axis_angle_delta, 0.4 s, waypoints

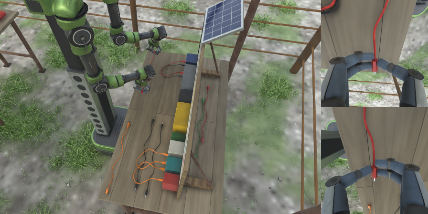R 287 5 896, 6 1 -100, 100 4 6, 6, tips 0 -13 127, 12 9 130, -12 11 131. L 284 423 897, 5 1 -100, -100 4 -5, 6, tips 0 13 127, 12 -9 130, -12 -10 130. Base. Camera 627 -995 2248, -11 55 -83, 98 21 0

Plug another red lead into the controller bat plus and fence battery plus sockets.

right position: 4.4 -3.6 3.5; rotation: 0.25 -0.53 0.81 25.3; gripper: 0.0; thumb: 0.0 0.7 -0.4; index: 0.0 -0.7 -0.4; middle: 0.0 -0.8 -0.4
left position: 6.2 -7.6 3.9; rotation: 0.25 -0.09 -0.96 26.7; gripper: 0.0; thumb: 0.0 -0.7 -0.3; index: 0.0 0.6 -0.3; middle: 0.0 0.8 -0.5
base: 0.0 0.0 0.0
